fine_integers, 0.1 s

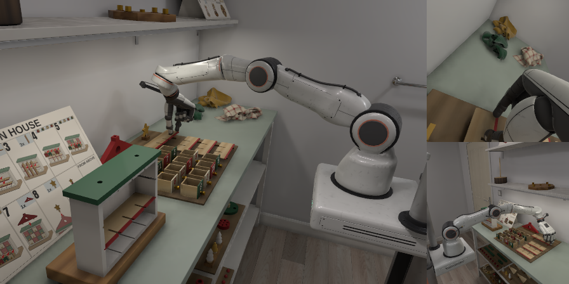R 806 -313 913, 5 -1 -100, -15 -99 0, 16, tips 22 38 176, 22 87 178, 9 62 96, -14 57 86, -30 57 77. Base. Camera 232 948 1427, 27 -88 -38, -94 -32 7
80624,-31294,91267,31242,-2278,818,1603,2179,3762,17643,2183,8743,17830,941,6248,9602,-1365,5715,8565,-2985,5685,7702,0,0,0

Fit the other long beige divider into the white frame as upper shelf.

80655,-29977,94238,31268,-2077,796,103,2191,4960,17354,2367,7506,17453,941,6247,9200,-1415,5810,8163,-2952,5741,7485,2,-2,-1
